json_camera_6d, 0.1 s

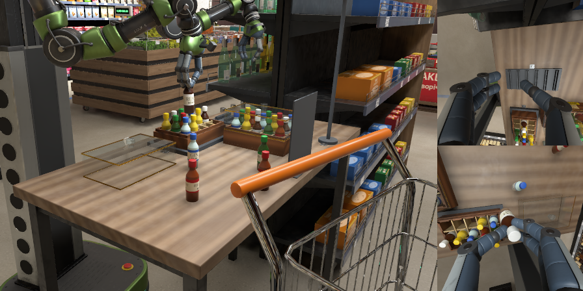R -90 -187 1192, -12 98 18, -53 9 -84, 4, tips 0 -11 143, 12 11 146, -12 10 146. L 130 -380 1694, -15 90 42, 73 38 -57, 32, tips 0 26 145, 12 -24 147, -12 -24 147. Base. Camera 1283, 3 -95 -32
{"right": {"position": [-0.090, -0.187, 1.192], "rotation": [0.840, 0.191, -0.508, -0.530, 0.089, -0.843], "gripper": 0.004, "thumb": [0.000, -0.011, 0.143], "index": [0.012, 0.011, 0.146], "middle": [-0.012, 0.010, 0.146]}, "left": {"position": [0.130, -0.380, 1.694], "rotation": [0.671, -0.219, 0.709, 0.727, 0.383, -0.570], "gripper": 0.032, "thumb": [0.000, 0.026, 0.145], "index": [0.012, -0.024, 0.147], "middle": [-0.012, -0.024, 0.147]}, "base": [0.000, 0.000, 0.000]}

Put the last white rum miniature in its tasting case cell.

{"right": {"position": [-0.072, -0.209, 1.254], "rotation": [0.840, 0.191, -0.507, -0.530, 0.095, -0.842], "gripper": 0.000, "thumb": [0.000, 0.006, 0.135], "index": [0.012, -0.005, 0.138], "middle": [-0.012, -0.008, 0.137]}, "left": {"position": [0.130, -0.380, 1.694], "rotation": [0.671, -0.218, 0.709, 0.727, 0.383, -0.570], "gripper": 0.033, "thumb": [0.000, 0.026, 0.145], "index": [0.012, -0.025, 0.147], "middle": [-0.012, -0.024, 0.147]}, "base": [0.000, 0.000, 0.000]}
